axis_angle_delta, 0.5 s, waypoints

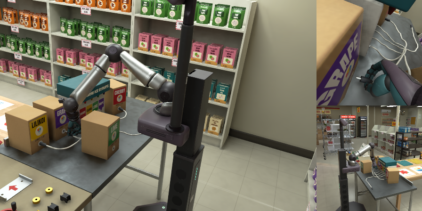R 539 208 39, 32 24 -92, -15 -94 -30, 11, tips 14 34 124, 23 60 125, 7 61 124, -10 43 56, -22 41 51. Base. Camera -471 1263 885, 38 -83 -41, -89 -45 9

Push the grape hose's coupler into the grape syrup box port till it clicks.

position: 0.4 0.2 0.6; rotation: 0.01 0.98 -0.20 12.3; gripper: 0.0; thumb: 0.5 1.5 -0.4; index: -0.1 -0.7 -0.2; middle: -0.1 -0.7 -0.2; ring: 0.0 -0.1 0.0; little: 0.1 0.0 0.1
